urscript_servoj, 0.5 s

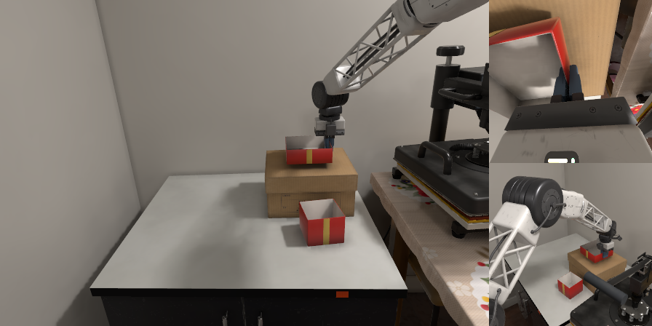R joints 21 32 15 77 0 56 24, 959 -358 208, 0 0 -100, -71 -70 0, 3. Camera 296 551 611, 73 -58 -37, -64 -76 -7
servoj([0.3650, 0.5603, 0.2581, 1.3448, 0.0026, 0.9797, 0.4259])
rq_move(247)

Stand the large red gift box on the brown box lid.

servoj([0.3638, 0.5731, 0.2677, 1.3432, 0.0008, 0.9595, 0.4211])
rq_move(152)
